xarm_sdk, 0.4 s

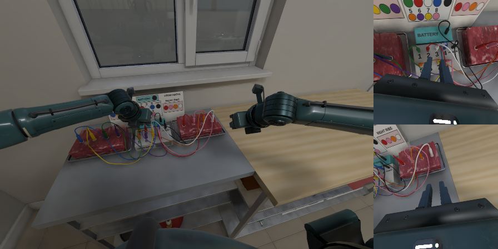R 461 -303 188, 67 -4 -74, -6 -100 0, 19. L 623 43 137, 53 -19 -83, -34 -94 0, 19. Base. Head -14 39. Camera 112 -21 515, 75 -19 -63, -25 -97 0
right.set_servo_cartesian([460.8, -302.6, 188.3, 179.9, -42.3, -3.2])
right.set_gripper_position(145)
left.set_servo_cartesian([622.6, 42.6, 137.0, 179.9, -34.3, -19.6])
left.set_gripper_position(145)
base.move(0.0, 0.0, 0.0)
head.move(-14.3, 38.9)

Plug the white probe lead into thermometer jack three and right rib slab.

right.set_servo_cartesian([460.8, -302.7, 188.5, 180.0, -42.3, -3.3])
left.set_servo_cartesian([656.3, 28.4, 95.2, 179.9, -34.6, -20.2])
base.move(-0.1, -0.1, 0.0)
